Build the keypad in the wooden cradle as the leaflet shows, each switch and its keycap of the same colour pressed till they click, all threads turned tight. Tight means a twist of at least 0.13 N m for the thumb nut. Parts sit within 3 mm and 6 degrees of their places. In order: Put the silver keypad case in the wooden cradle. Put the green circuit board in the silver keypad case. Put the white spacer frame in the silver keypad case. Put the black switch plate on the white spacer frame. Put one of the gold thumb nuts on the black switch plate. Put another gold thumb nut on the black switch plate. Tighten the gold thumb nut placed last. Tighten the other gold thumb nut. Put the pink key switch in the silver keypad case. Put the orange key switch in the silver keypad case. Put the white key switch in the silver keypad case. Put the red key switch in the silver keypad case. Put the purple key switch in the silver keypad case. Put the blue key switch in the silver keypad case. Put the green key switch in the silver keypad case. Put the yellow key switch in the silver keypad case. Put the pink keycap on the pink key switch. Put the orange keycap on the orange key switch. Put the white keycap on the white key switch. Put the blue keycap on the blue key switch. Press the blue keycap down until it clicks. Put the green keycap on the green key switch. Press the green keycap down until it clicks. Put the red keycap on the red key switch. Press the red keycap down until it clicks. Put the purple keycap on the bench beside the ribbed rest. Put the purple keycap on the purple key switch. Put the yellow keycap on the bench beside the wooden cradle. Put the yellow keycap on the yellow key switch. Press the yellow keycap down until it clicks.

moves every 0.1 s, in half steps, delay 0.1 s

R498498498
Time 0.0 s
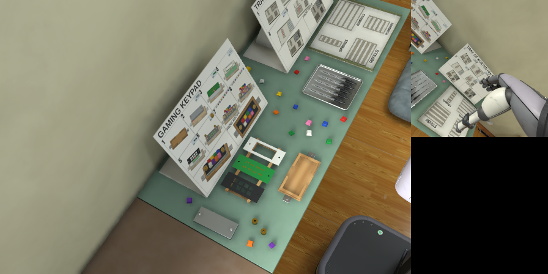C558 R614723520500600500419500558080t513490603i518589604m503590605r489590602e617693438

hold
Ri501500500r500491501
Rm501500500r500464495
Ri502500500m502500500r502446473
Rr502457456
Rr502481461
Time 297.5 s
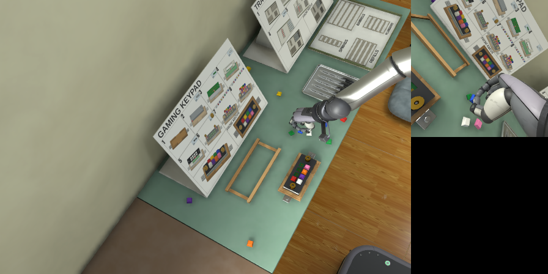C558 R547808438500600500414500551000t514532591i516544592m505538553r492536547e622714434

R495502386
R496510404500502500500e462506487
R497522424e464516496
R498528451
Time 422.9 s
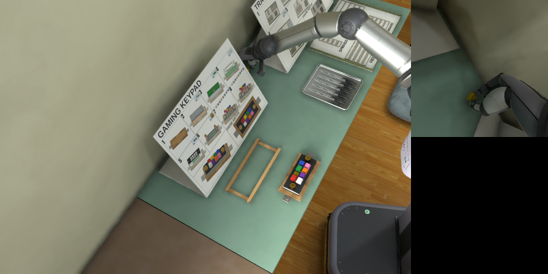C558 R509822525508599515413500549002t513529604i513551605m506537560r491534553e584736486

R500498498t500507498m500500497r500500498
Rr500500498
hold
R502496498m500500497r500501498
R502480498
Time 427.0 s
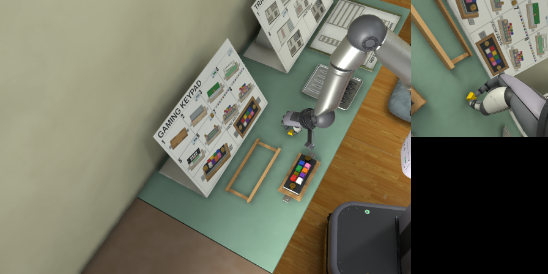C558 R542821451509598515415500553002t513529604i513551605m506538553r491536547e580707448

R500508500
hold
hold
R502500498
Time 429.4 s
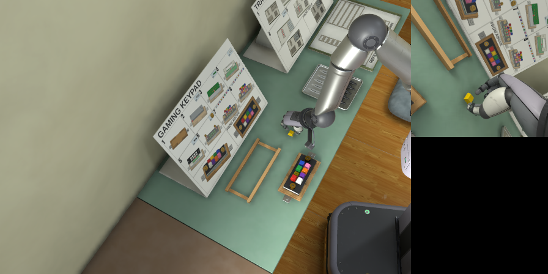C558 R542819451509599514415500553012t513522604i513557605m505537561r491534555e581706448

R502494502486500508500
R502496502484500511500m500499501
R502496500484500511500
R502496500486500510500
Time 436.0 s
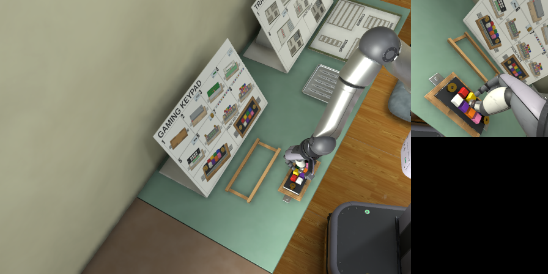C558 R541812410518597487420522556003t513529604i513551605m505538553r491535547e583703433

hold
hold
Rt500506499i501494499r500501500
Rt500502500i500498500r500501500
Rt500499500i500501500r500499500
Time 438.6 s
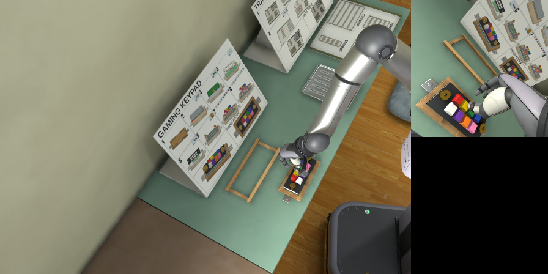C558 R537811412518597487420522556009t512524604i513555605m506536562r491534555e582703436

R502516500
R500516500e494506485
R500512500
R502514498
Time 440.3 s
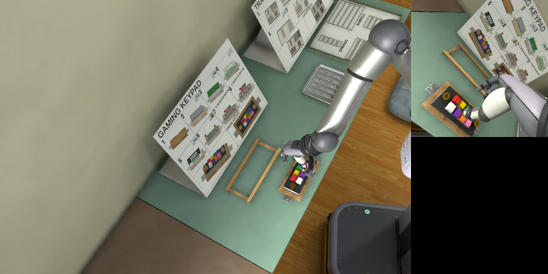C558 R539798407509599493419511557029t513510605i513568605m506536562r491534555e591696432

R522442445510500514500e528482480
R516452454508500512500e513492498
R510468467507500509500e501498504
R506478479e497502506
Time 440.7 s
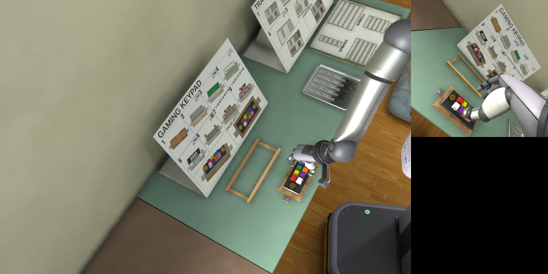C558 R541789398501600499418502558029t513510605i513568605m506536562r491534555e595694429

R504488487e497502504
Re497500504
hold
hold
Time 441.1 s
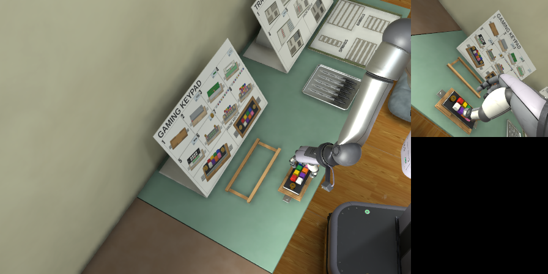C558 R542787397501600500418500558029t513510605i513568605m506536562r491534555e594694430

hold
hold
hold
hold
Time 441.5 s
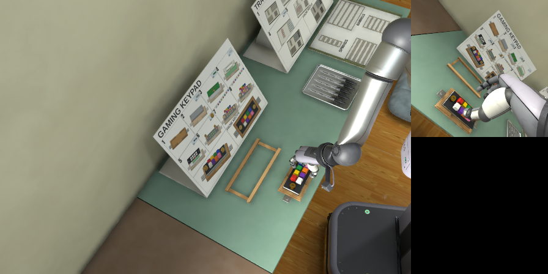C558 R542787397501600500418501558029t513510605i513568605m506536562r491534555e594694430

hold
hold
hold
hold
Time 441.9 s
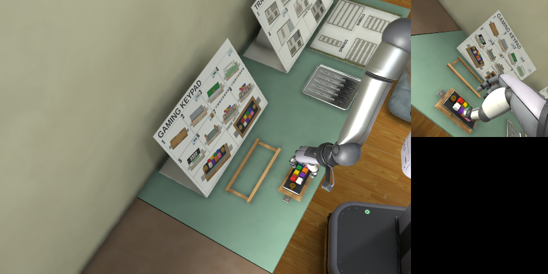C558 R542787397501600500418501558029t513510605i513568605m506536562r491534555e594694430

done
